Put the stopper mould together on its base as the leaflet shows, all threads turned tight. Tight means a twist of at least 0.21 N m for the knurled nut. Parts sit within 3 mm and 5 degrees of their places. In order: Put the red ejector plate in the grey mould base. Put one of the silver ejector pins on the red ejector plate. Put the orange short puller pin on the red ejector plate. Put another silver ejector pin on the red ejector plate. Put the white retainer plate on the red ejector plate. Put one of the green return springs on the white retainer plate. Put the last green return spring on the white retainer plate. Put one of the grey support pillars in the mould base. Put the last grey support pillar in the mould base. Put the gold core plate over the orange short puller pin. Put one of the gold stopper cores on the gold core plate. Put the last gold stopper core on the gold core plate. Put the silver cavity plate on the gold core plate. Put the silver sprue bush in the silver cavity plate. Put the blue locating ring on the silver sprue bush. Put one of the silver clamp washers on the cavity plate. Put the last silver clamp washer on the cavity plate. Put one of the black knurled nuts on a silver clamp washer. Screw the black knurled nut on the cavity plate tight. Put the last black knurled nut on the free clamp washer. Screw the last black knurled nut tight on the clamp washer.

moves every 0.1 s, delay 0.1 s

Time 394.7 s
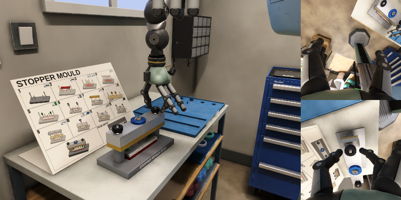C519 R506568440499600501587501450042t500469645i523603629m500529647r477603629e529451494 L510493346500600499516501599126t500576645i523426647m500426647r477426647e543407279

R501500500500446499500
R501500501500446499500e500505500
R501499501500446500500
R501499500500446500500e500502500
R501499500500447500500
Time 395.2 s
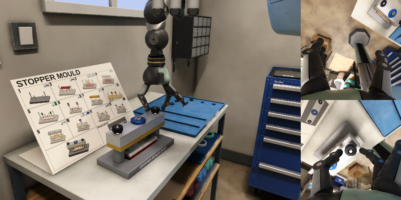C519 R506568440500600501587500549042t500470645i523603629m500529647r477603629e529451494 L510493346500600499516501599126t500576645i523426647m500426647r477426647e543407279

R502500500500446500500e499498498
R501499500501446500500e500504501
R501499501501446500500
R501500501500446500500e500501500
R501499500500447500500
